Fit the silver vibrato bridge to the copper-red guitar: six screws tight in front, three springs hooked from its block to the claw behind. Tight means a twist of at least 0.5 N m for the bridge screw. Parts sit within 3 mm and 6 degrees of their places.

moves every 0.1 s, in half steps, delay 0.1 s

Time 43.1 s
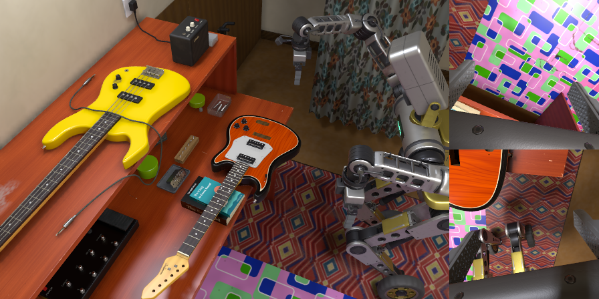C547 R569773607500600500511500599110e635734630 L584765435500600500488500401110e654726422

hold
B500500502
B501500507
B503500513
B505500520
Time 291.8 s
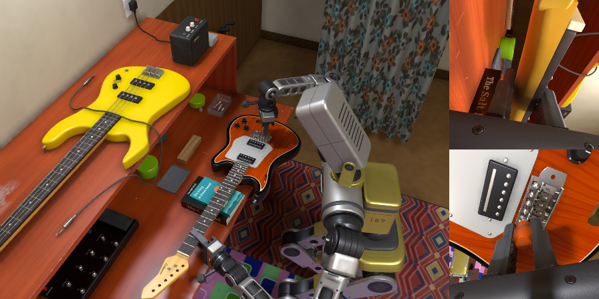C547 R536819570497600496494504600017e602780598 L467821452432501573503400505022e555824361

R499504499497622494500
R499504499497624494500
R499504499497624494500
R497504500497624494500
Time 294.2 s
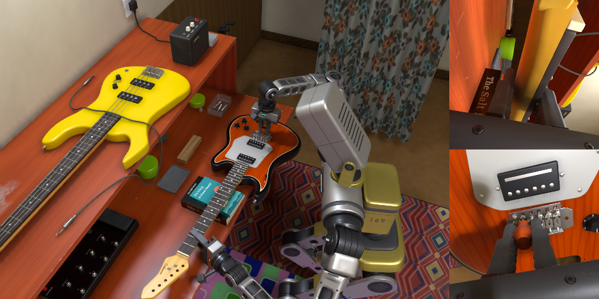C547 R535819570496600496415499553017e603778598 L467821452432501573504400505022e555824361

hold
R501504499499508499500
hold
hold
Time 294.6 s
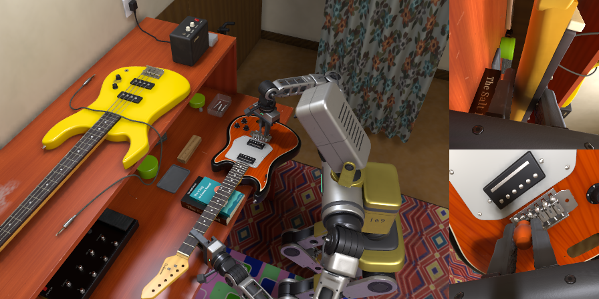C547 R535819570496600496435501576017e603779598 L467821452432501573503400505022e555824361

R500498497500454500500
R500494497501404501500
R500494500503382506500
R500498500503382506500
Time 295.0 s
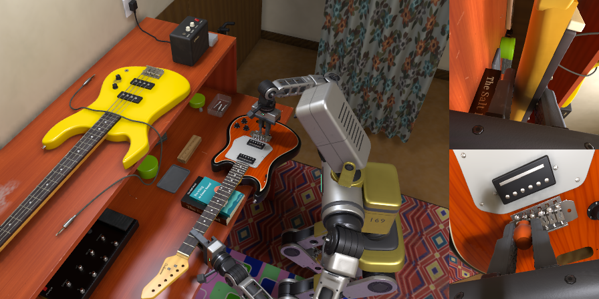C547 R535818569497600495413500550017e602781598 L467821452432501573503400505022e555824361

R500500500503382506500
R499500501503382506500
R500500500503382506500
R499500499502380507500
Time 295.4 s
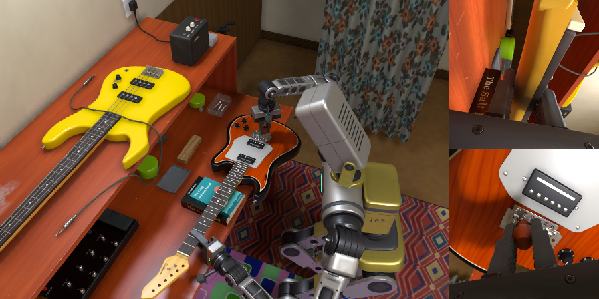C547 R536818570498600495407496464017e602781598 L467821452432501573503400505022e555824361

R499500499502380507500
R500500500505382507500
R500500500505382507500
R500500500503382506500
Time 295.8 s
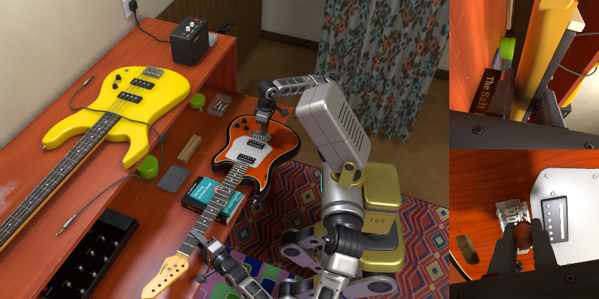C547 R536818569497600495471495405017e602780598 L467821452432501573503400505022e555824361

R500500500503382506500
R500500500503380506500
R499500499503380506500
R497500500503382506500
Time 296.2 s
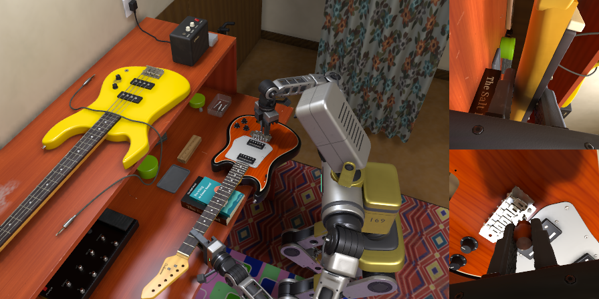C547 R536818570497600495556498417017e603779598 L467821452432501573503400505022e555824361

R499500501503382506500
R500500500503382506500
R500500500503382506500
R500500500503380506500
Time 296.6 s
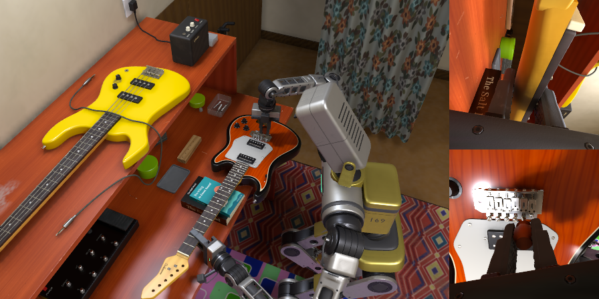C547 R535818570497600495598502481017e602780598 L467821452432501573503400505022e555824361

R500500500503380506500
R499500499503382506500
R499500499503382506500
R499500501503382506500
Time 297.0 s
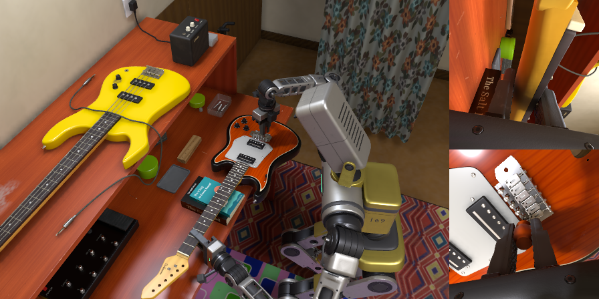C547 R536818570497600495576505565017e602781598 L467821452432501573503400505022e555824361

R500504500503382506500
R499508499503398506500
R499506499501480501500
R500504500498568496500
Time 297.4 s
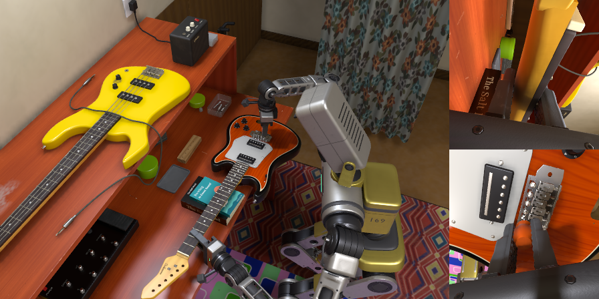C547 R535819569497600495490505599017e602781598 L467821452432501573503400505022e555824361

R500504500497612494500
R500504500497620494500
R500504500498622493500
R500504500498624493500
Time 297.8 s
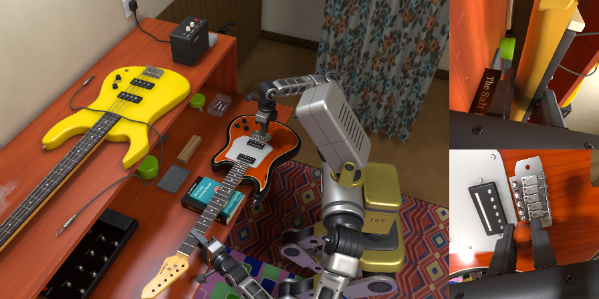C547 R535819569497600495543506590017e603780598 L467821452432501573503400505022e555824361

R500504500497624494500
R501504501498624493500
R501504501497622492500
R500504503498622493500
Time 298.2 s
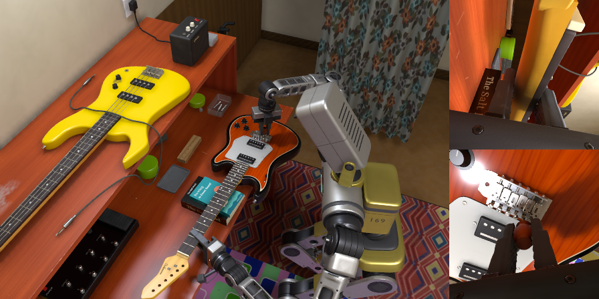C547 R535819569497600495597505522017e603779598 L467821452432501573503400505022e555824361

R501504501498624493500
R501504501497622492500
R501504501497622492500
R501504501497622492500
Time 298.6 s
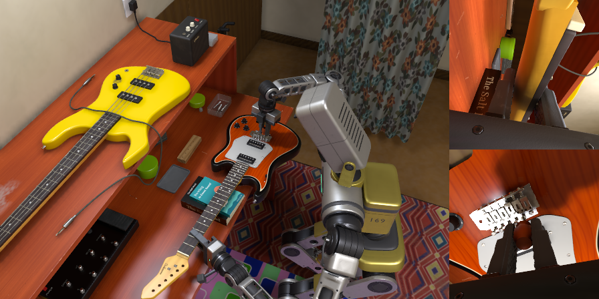C547 R535819569496600495571499429017e603779598 L467821452432501573503400505022e555824361

R501504501497622492500
R501504501497622492500
R501504501497622492500
R501504501497622492500
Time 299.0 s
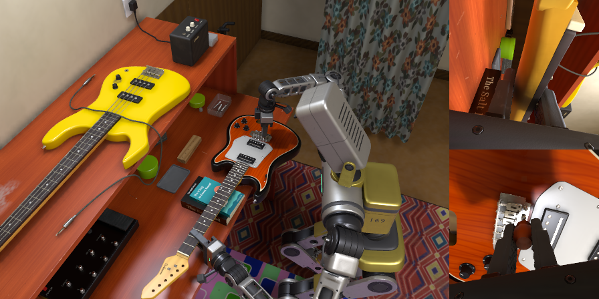C547 R535819569496600495489495401017e603779598 L467821452432501573503400505022e555824361

R501504501497624492500
R501504501497624492500
R501504501497622492500
R501504501495622493500
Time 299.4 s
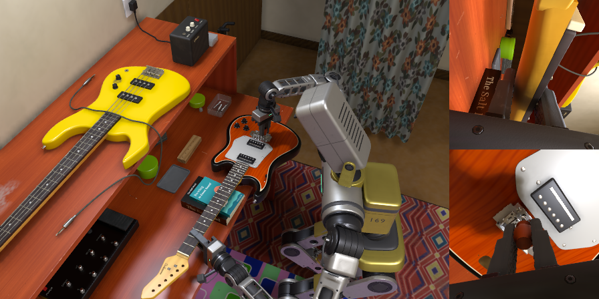C547 R535819569496600496422494438017e603779598 L467821452432501573503400505022e555824361

R503504500495622493500
R503504500495622493500
R500504500494622492500
R500504500495614493500
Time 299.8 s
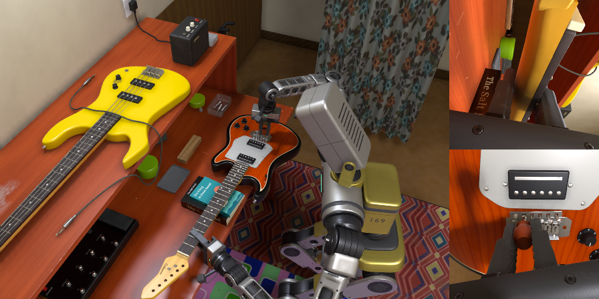C547 R535819569496600496406498533017e603778598 L467821452432501573504400505022e555824361

R500504500497572494500
R500504500497528497500
hold
hold
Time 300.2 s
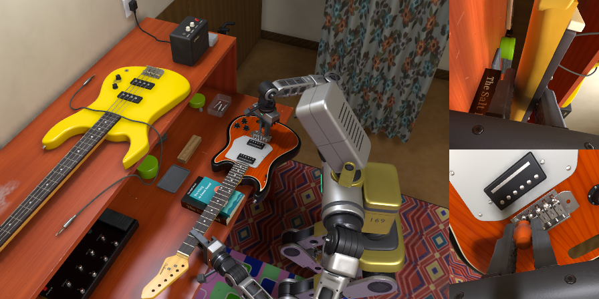C547 R535819569497600495435501576017e603780598 L467821452432501573503400505022e555824361

R501498501501452501500
R501494501503402503500
R500494500503382506500
R499498499503382506500
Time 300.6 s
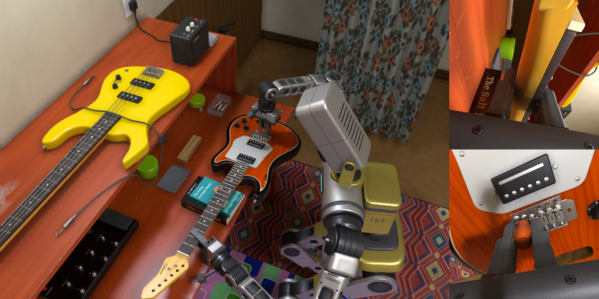C547 R536819570497600495413500550017e602780598 L467821452432501573503400505022e555824361

R500498500503382506500
R500500500503382506500
R500500500503382506500
R499500499503380506500
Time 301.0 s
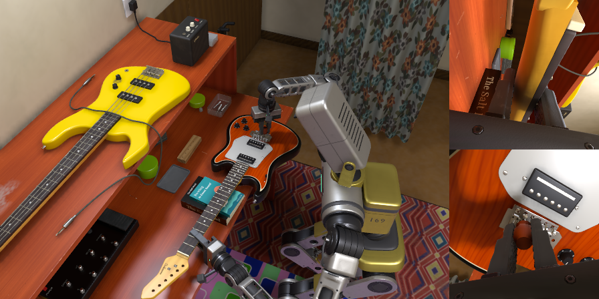C547 R536818570497600495407496464017e602780598 L467821452432501573503400505022e555824361

R497500500503380506500
R497500500502382507500
R499500499502382507500
R500500500503382506500
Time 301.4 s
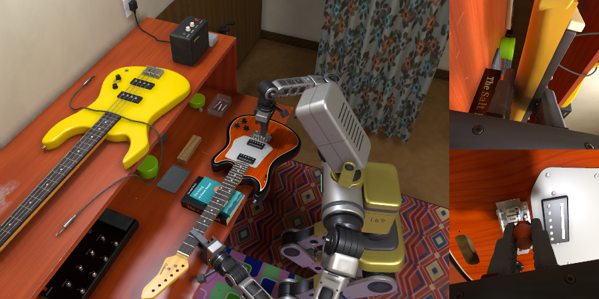C547 R535818570497600495471495405017e602781598 L467821452432501573503400505022e555824361

R500500500503382506500
R500500500503380506500
R500500500503380506500
R500500500503382506500
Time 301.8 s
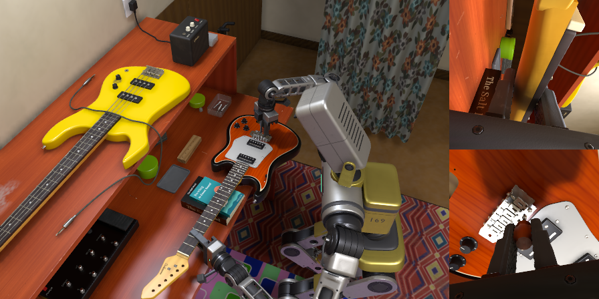C547 R535818570497600495547497412017e602781598 L467821452432501573503400505022e555824361

R499500499503382506500
R499500499503382506500
R500500500503382506500
R500500500503380506500
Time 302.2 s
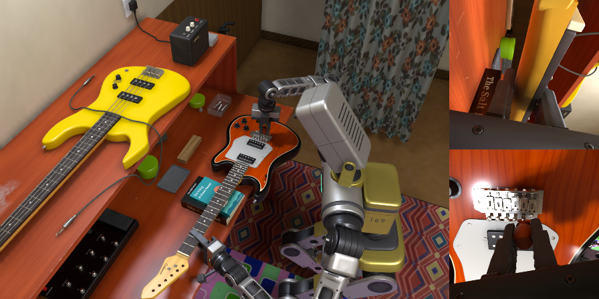C547 R535818569497600495600502492017e602782598 L467821452432501573503400505022e555824361

R500500500503380506500
R500500500503382506500
R500500500503382506500
R500502500503382506500
